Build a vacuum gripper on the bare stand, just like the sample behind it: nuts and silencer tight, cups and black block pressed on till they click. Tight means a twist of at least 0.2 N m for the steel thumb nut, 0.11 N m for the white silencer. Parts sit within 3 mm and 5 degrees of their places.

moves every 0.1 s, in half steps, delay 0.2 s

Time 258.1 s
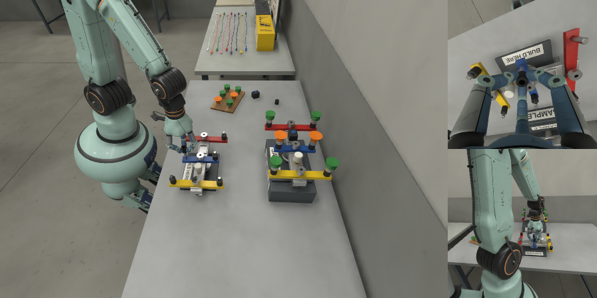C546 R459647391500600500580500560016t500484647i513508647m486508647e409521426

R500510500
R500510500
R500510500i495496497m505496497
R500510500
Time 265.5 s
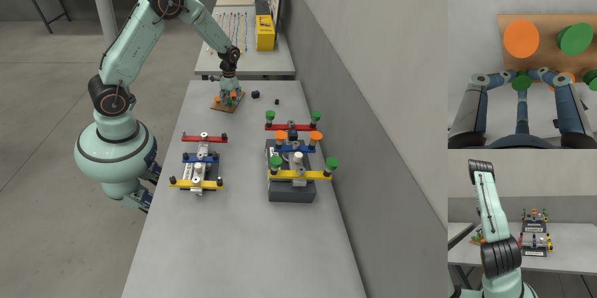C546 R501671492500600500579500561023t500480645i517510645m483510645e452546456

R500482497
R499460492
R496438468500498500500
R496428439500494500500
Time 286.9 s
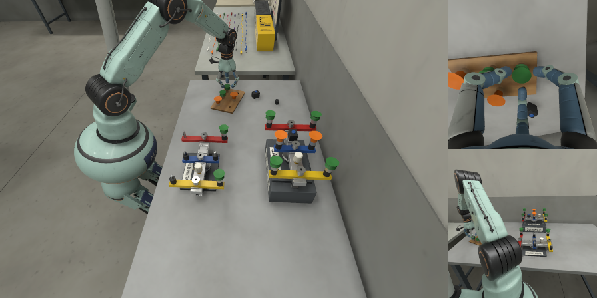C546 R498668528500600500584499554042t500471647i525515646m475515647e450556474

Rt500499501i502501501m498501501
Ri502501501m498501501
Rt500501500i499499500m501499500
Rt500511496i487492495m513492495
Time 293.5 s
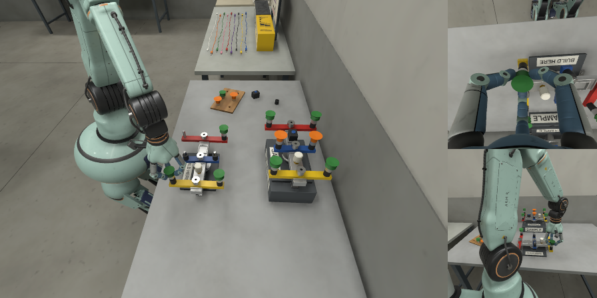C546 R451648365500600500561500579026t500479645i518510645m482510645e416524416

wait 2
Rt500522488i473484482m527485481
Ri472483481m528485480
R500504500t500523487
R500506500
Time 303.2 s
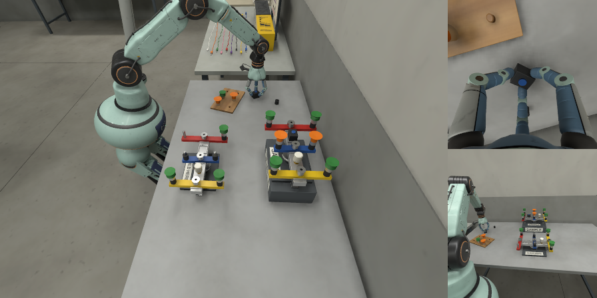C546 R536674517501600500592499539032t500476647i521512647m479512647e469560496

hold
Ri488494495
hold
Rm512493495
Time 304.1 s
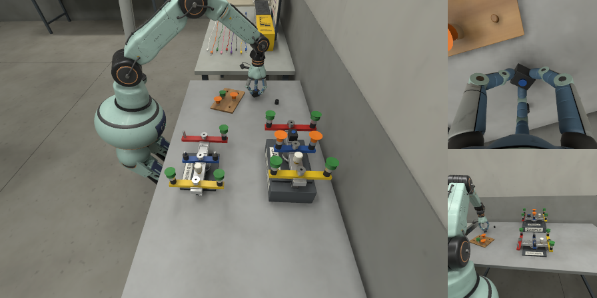C546 R536668516500600500591500541029t500477646i520511646m480511646e467556494

R450430407499474502500
R445440400499472502500
R442446395499470502500
R440452391499470502500
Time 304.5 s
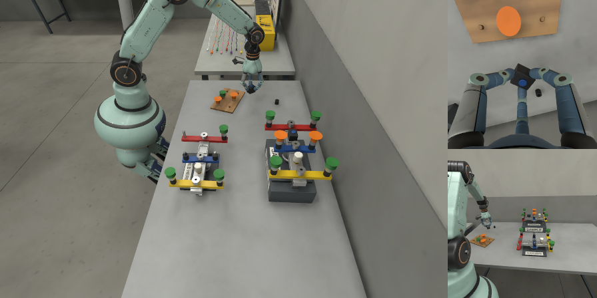C546 R525653497500600500582500557029t500477646i520511646m480511646e454541484

R440458391499470502500
R440462388499468502500
R438466389497468503500
R438468389497470503500
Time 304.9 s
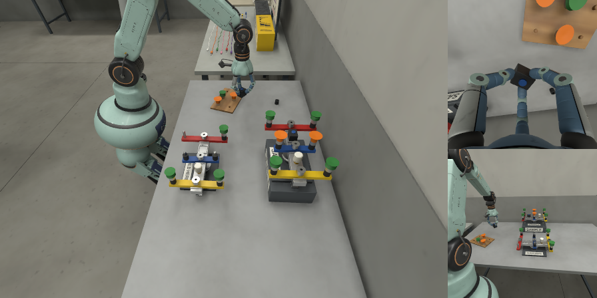C546 R512644473500600501567499575029t500477646i520511646m480511646e439531476

R438470386497470500500
R438474386497468500500
R438480384499468502500
R438484384497468503500
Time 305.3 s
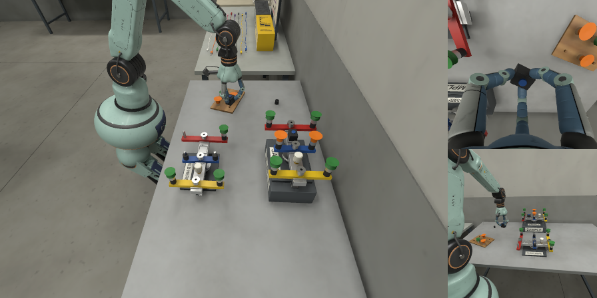C546 R498637448501600500547499588029t500477646i520511646m480511646e428526471

R438490384496468502500
R438496384497468500500
R438508384499468502500
R442524392497470503500m513494494
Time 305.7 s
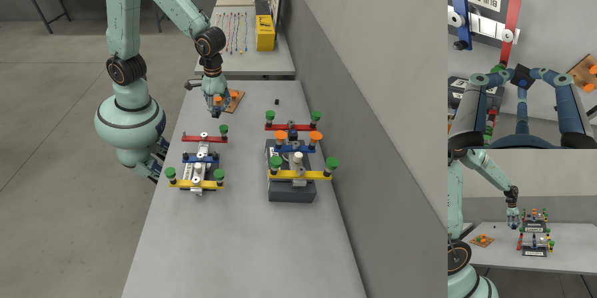C546 R484635423501600500525499597029t500477646i520511646m480511646e424525467

R457552420496478502500
R476574451497486500500
R489570475
R498554493
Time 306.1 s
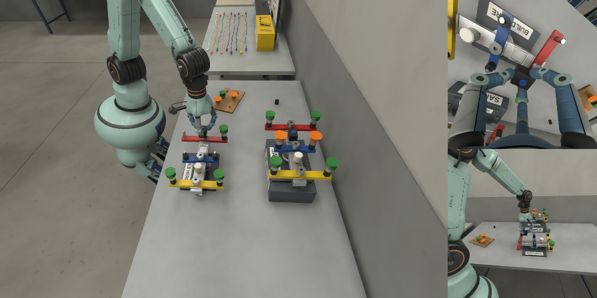C546 R474645406500600500508500600029t500477646i520511646m481511646e428529458

R500534500
R500518500
R500508500
hold
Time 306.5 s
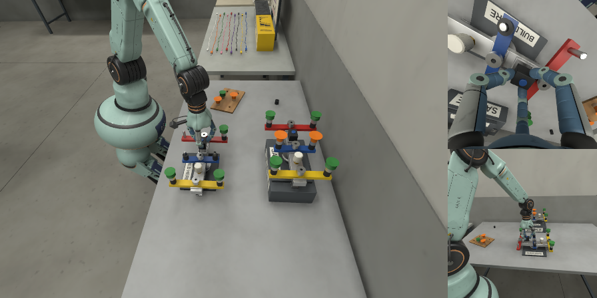C546 R474653405500600500507500600029t500477646i520511646m481511646e432531454

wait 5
R498500499
R498502496500502500500
R498504496
R500506497
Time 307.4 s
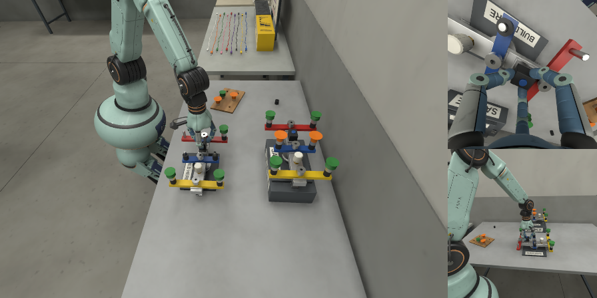C546 R474654405500600499507501600029t500477646i520511646m481511646e432531454

R498508499
R500510500
R500510500
R500508500
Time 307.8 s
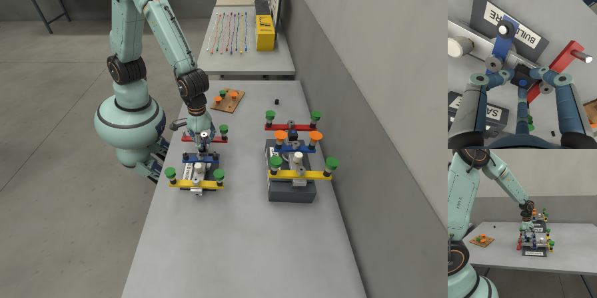C546 R473655404500600500508500600029t500477646i520511646m481511646e433532453

R500506500
hold
hold
Rt500512495i485493493m516492493
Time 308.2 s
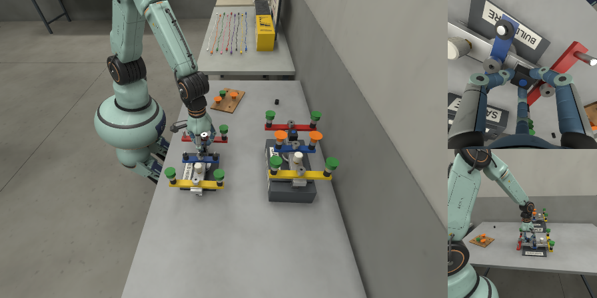C546 R473657404500600500508501600029t500477646i520511646m481511646e433532452

Rt500520490i475487485m525486485
Rt500524486i469484479m531483479
R500504500
R500506500m531483478
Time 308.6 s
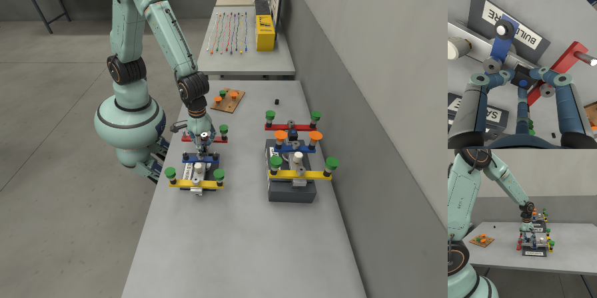C546 R473657404500600499508501600027t500479645i519511645m481511646e433532452

R499510502t500522488
R499516502
R500520500
R500522500i470483480m530483479
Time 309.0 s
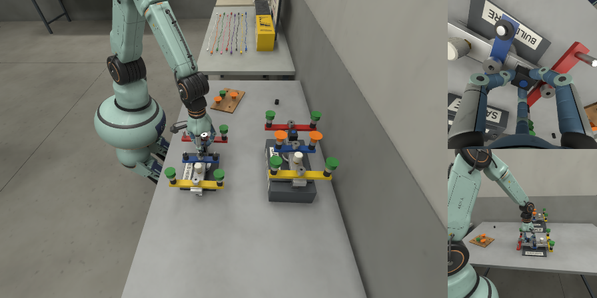C546 R473657404500600499508501600026t500480644i519511645m481511645e434533452

R499522502
hold
hold
R499510502t500512495i484491492m516491492
R500502500t500500501i499500500m501500500
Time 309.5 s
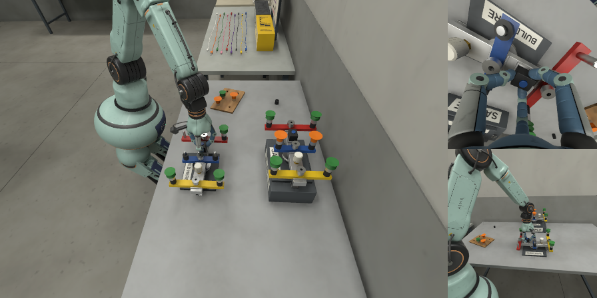C546 R473658404500600499508501600026t500479644i519510644m482510644e434533451

R500502500t500498500i501501500m499501500
R500502500t500496500i503502500m497502500
hold
R500496500502500501500m498501500
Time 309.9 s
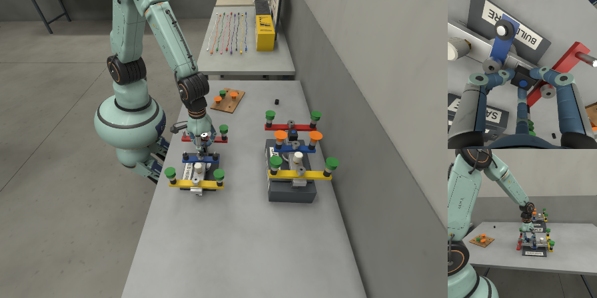C546 R473658404500600500508500600032t500476645i521511645m479512645e434533452

R500478500i502501500m498501500
R500454500t500501502i499500502m502500502
R505424507m502500502
R514404517t500503501m503499501
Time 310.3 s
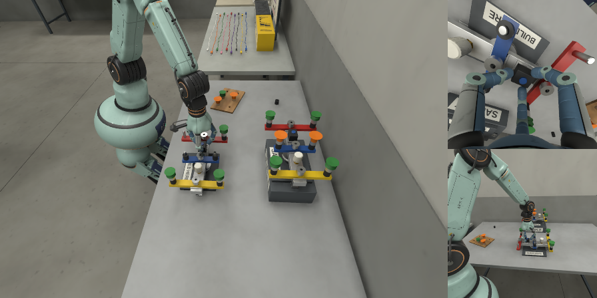C546 R473653404499600500508500600036t500474646i523513645m477513646e432531454

R541418544500504500500t500502499i497499499m503498499
R568448572500506500500t500509496i489494495m511493495
R585476589502506501500t500503499i495498498m504497498
R588496591503506500500t500507498i492495497m508495497
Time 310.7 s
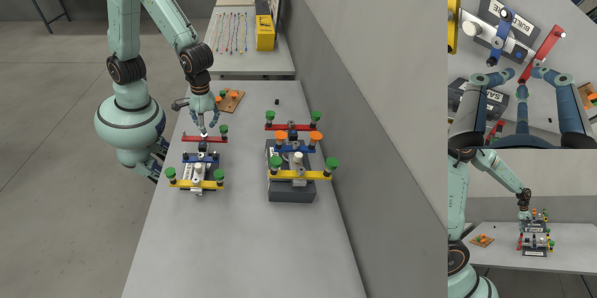C546 R482636414500600499511501599026t500479645i519511645m482510645e426527463

R590508592503506500500t500509497i489494495m511494495
R587516593503506500500t500496502i505503503m495503503
R588524594501506498500
R588526591501506498500
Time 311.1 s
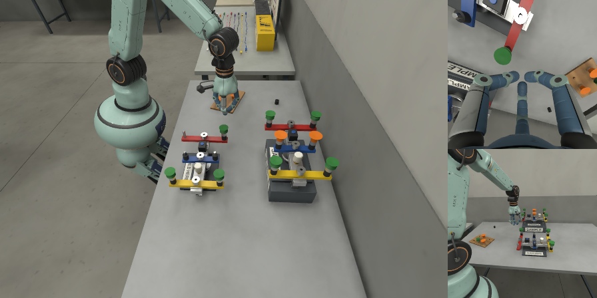C546 R502636434499600500515500599008t500486643i510506642m491505642e434529466

R587528590501506498500
R587532590501506498500
R587536593501506498500
R587538593503506497500
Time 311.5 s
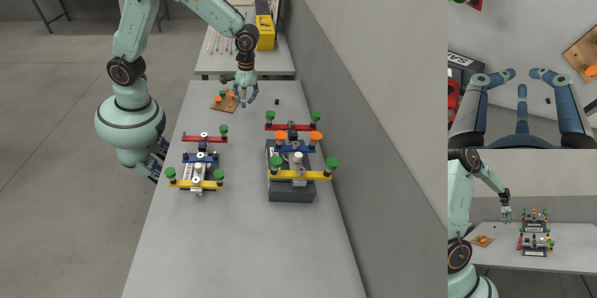C546 R521642453499600499520501598028t500478646i519511647m481511647e447536469

R587540590503506497500
R585542589501506498500
R585544589501506498500
R585544589501506498500
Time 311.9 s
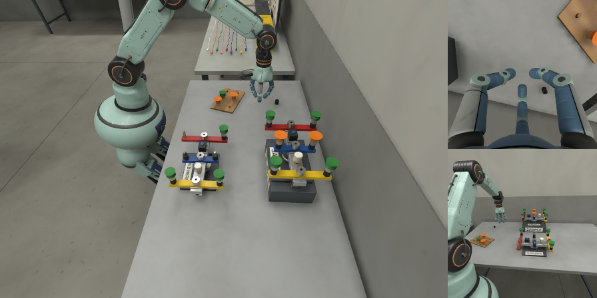C546 R540650473499600500524501597028t500478647i519511647m481511647e462549475

R580544585501506498500
R577546579501506498500
R563540565
R549534551503504497500
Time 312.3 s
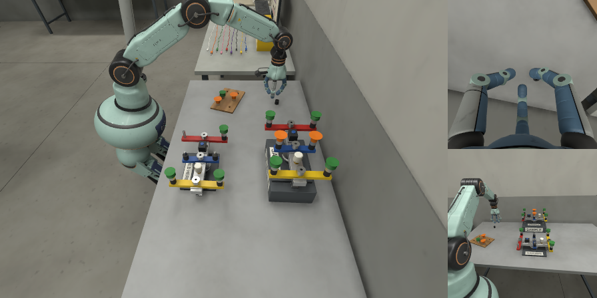C546 R558659492498600500529501596028t500478647i519511647m481511647e476568484

R535528537
R521520522
R511512509
hold
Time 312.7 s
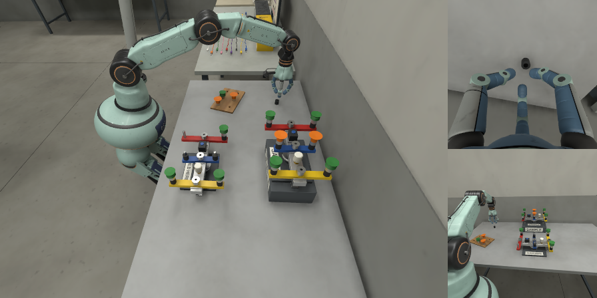C546 R565664500499600500530500595028t500478647i519511647m481511647e481580488

hold
hold
hold
hold
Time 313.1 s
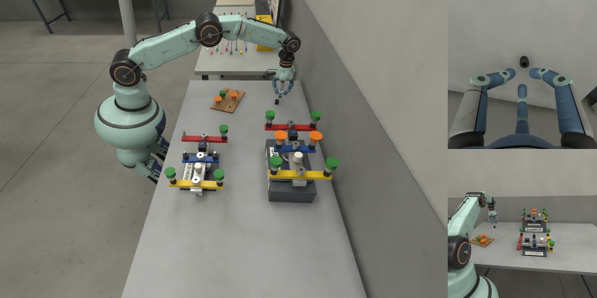C546 R566665500500600501530499595028t500478647i519511647m481511647e482582488

hold
R490516502
R482532503
R485542503
R490542502497500500500i499499500m501499500
R494536501t500504499i495497498m505497498
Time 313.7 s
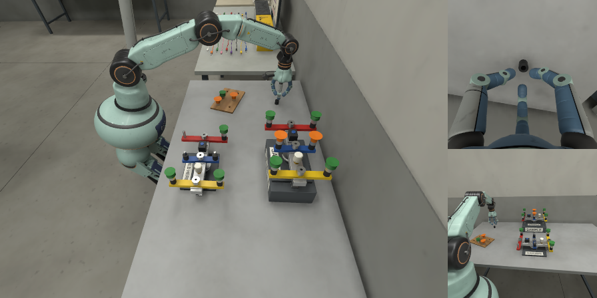C546 R564669501500600501530499595028t500478647i519511647m481511647e482581488

R499526502t500501500i500499500m501500500
R500512500t500503499i496498498m504498498
Rt500500501i501501501m498501501
R500500500
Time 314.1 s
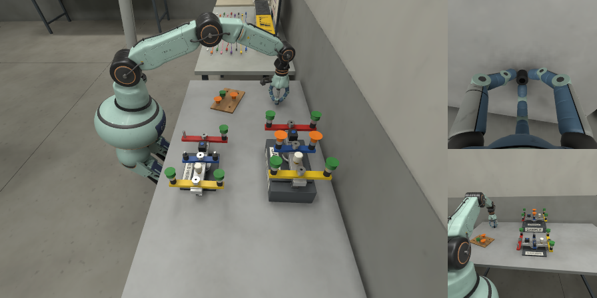C546 R563677501499600499530501595023t500480646i517510646m484510646e482583489

Rt500504500i498499501m502499501
Rt500505500i497498500
Rt500505500i496497500m504497500
Rt500505500i496497500m505497500
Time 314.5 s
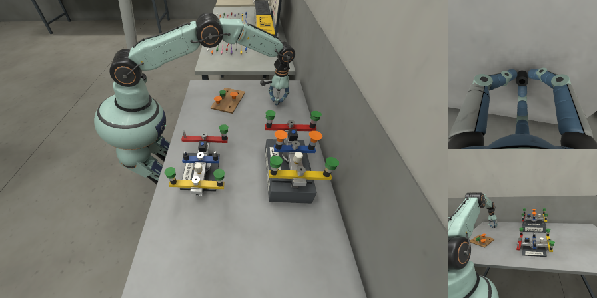C546 R563677501500600499530501595019t500483646i516509647m485509647e482583489

Rt500502499i497498499m503498499
Rt500504497i494497496m506497496
hold
Ri495497497
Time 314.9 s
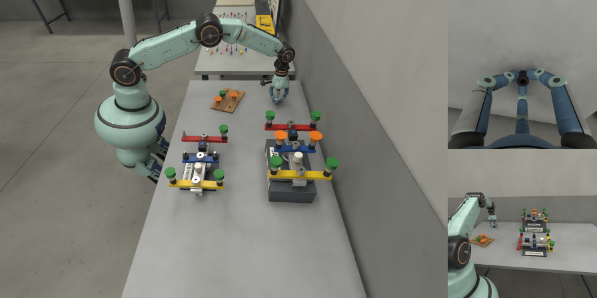C546 R563677501500600499530501595016t500484647i514508647m486508647e482583489

hold
hold
R494472495
R483444486501502498500
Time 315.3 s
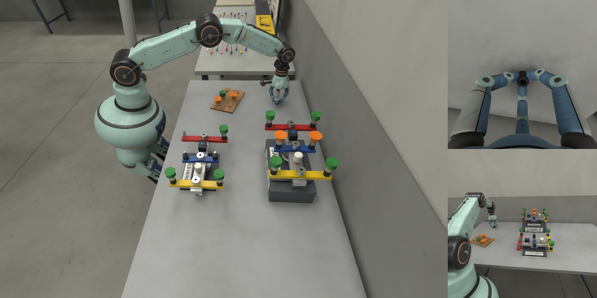C546 R563677501500600499530501595016t500485646i514508646m486508646e482583489

R457428467
R433426449500504500500
R417434437
R408448429500504503500
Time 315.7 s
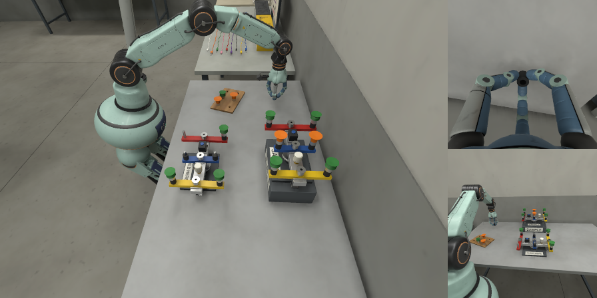C546 R554663494501600500532500595016t500485646i514508646m486508646e474565485

R401458426500506503500
R399466424
R399472424499504502500
R399476421499506502500
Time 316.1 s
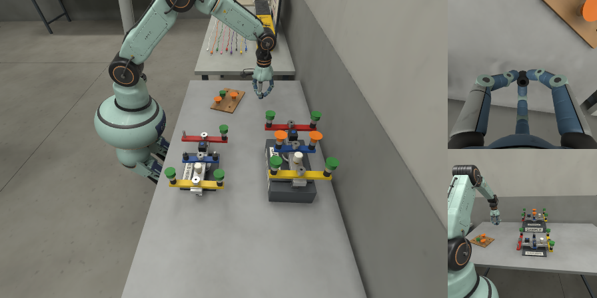C546 R533653478501600500535499594016t500485646i514508646m486508646e458544477

R399480421500506503500
R398482423499504504500
R396486422497504503500i495499498m505497498
R396488422499504502500
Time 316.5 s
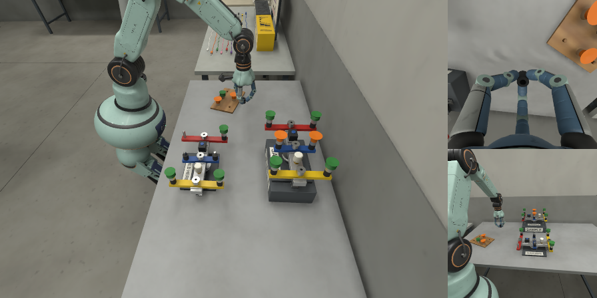C546 R510648462501600501539499592016t500485646i514508646m486508646e441532472

R396490419500506503500
R397492420
R397494420497504503500
R399496421497506503500
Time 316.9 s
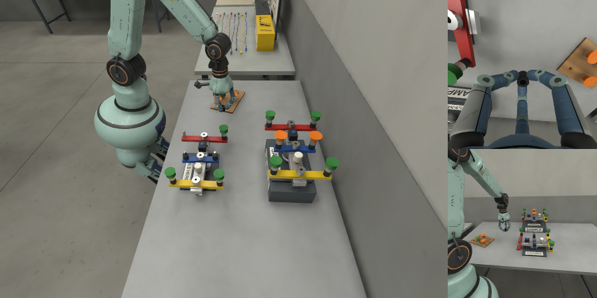C546 R490646447501600501542499591016t500485646i514509646m486508646e429527470

R400498423499506502500
R405500427499504502500
R419502438
R436504452497502503500
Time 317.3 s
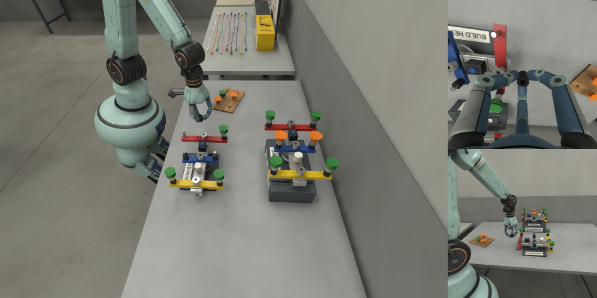C546 R465645428501600501545499589016t500485646i514509646m486508646e417523471

R456506466
R472508477499502502500
R487506487
Rt500503499i496497498
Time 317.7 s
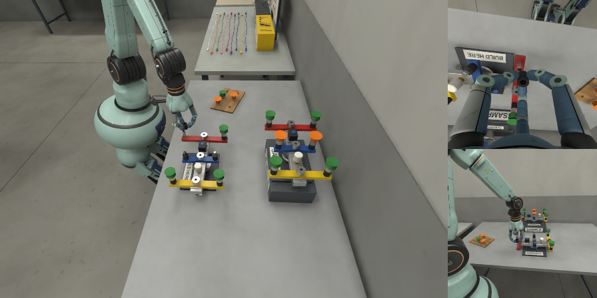C546 R455646420501600500546499589016t500485646i514509646m486508646e416523470

R500500500
hold
hold
hold
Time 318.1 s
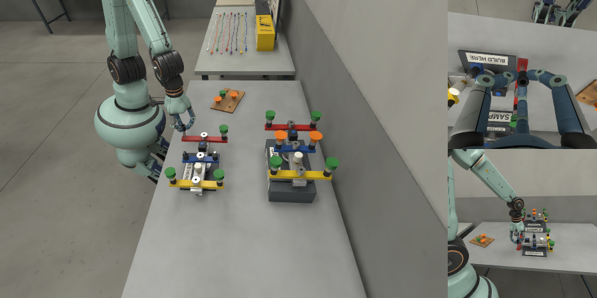C546 R454646420501600500547500588016t500485646i514508646m486508646e416523469

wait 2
R500502497
R500506497
R500508500
R500510500
R500510500
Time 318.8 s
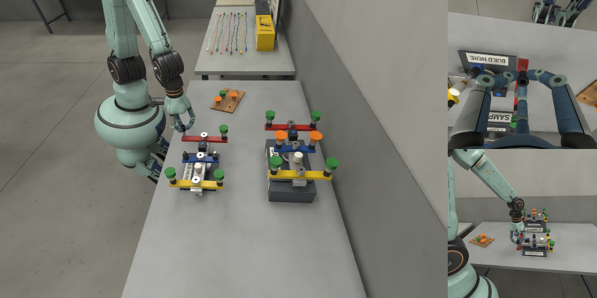C546 R454647420500600500547500588016t500485646i514508646m486508646e417523469

R500510500
R500510500
R500510500
R500510500
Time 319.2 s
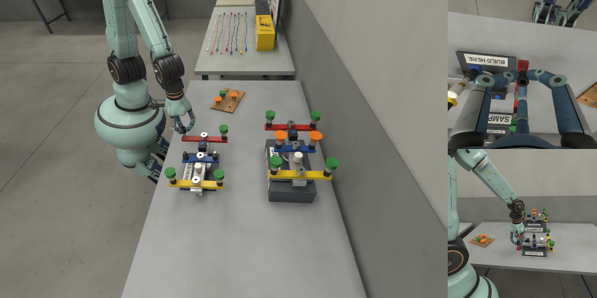C546 R454650420500600500547500588016t500485646i514508646m486508646e418523467

R500510500
R500510500
R500510500
R500510500
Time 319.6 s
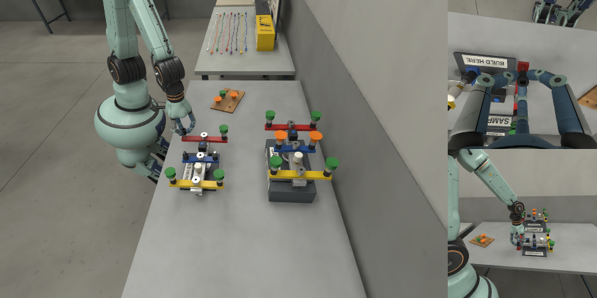C546 R454652420500600500547500588016t500485646i514508646m486508646e419524466

R500510500
R500510500
R500510500
R500510500
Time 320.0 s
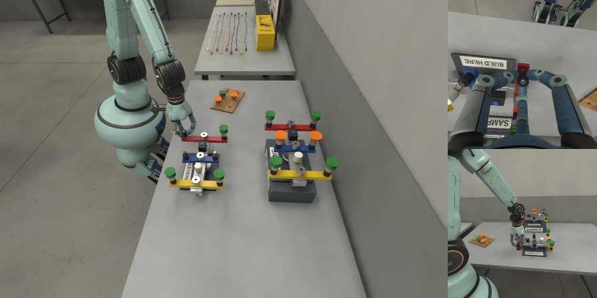C546 R454654420500600500547500588016t500485646i514508646m486508646e421525464

R500510500
R500510500
R500508500
hold
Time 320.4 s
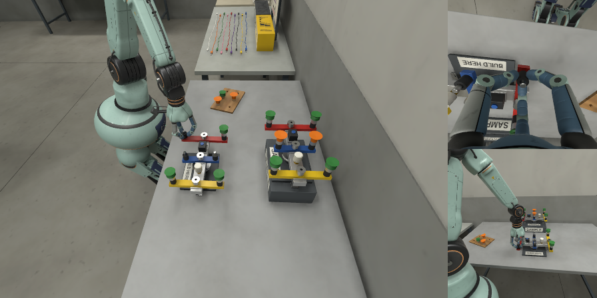C546 R454656420500600500547500588016t500485646i514508646m486508646e422525463

R500500500
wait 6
Rt500502499i498499499m502499499
R500500500t500499500i501500500m499500500
Rt500497500i502501500m498501500
R500496500t500496500i504502500m496502500
R499474502t500496500
R501450506t500494500i505503500m495503500
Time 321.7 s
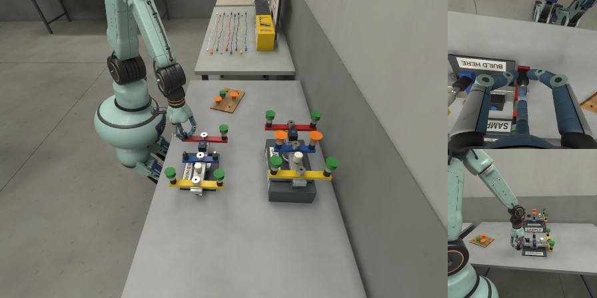C546 R454657420500600500547500588020t500482646i516509646m484509646e422525463

R510428526t500487500i510506500m489506500
R522418552m490506500
R534440585i507504500
R543474611502500501500
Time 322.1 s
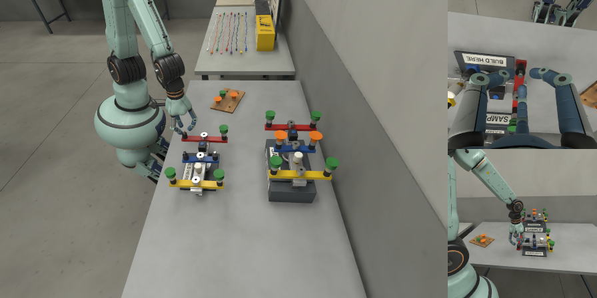C546 R456644424501600500547500588039t500472646i523513646m476513646e412521474

R547504619
R548520620
R547530619
R545538621
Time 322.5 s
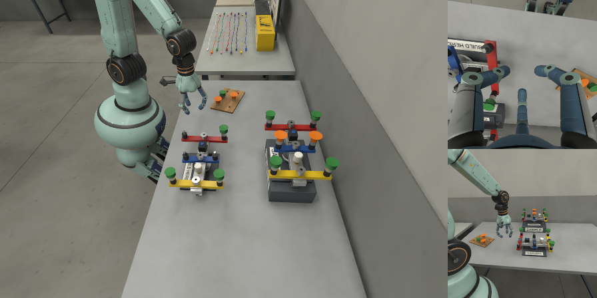C546 R465640447500600499547501588049t500468646i528516646m471516646e407521478

R545544621
R545548615
R543550611
R540550606
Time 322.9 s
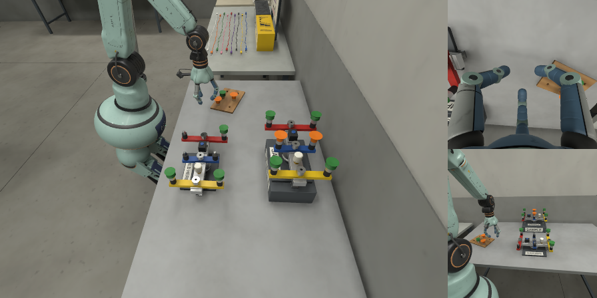C546 R474647470499600498547502588049t500467646i528516646m471516646e414522477

R534548591
R527542571
R517532548
R510524529503500500500
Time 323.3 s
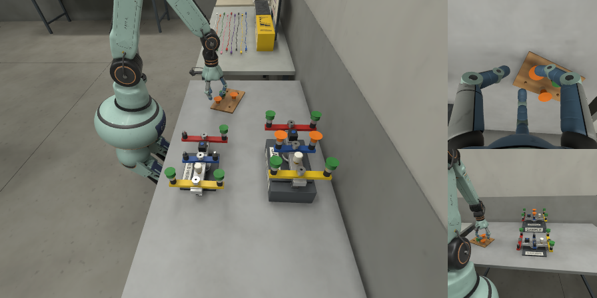C546 R484659493500600498547502589049t500467646i528516646m471516646e432528482

R506514515
hold
hold
hold
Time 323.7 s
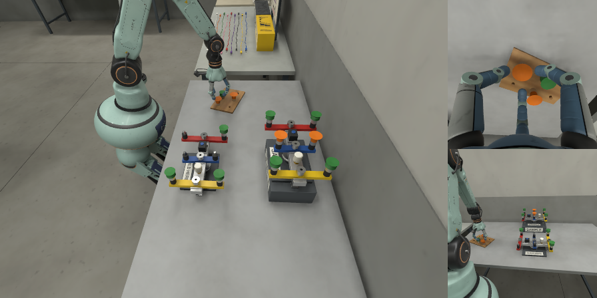C546 R486663499500600499547501588049t500467646i528516646m471516646e436530484

hold
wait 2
R501516498
R503534497
R503540497
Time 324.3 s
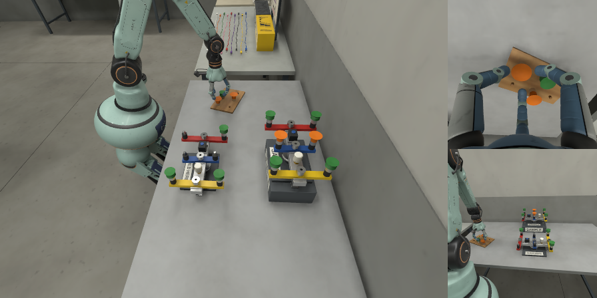C546 R486664499500600500547500588049t500467646i528516646m471516646e437530484

R501540498t500503500i497499500m503498500
R500532500t500505499i494497498m507496498
R500522500501500498500t500502500i498499500m503499500
R500510500t500506499i492495498m508495498
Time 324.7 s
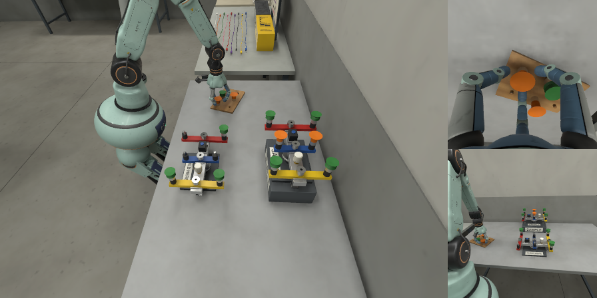C546 R486673499500600500547500588044t500470646i526515646m474515646e444534485

Rt500499501i502501501m499501501
Ri502501501m498501501
Rt500503501i499499502m502499501
Ri497499501
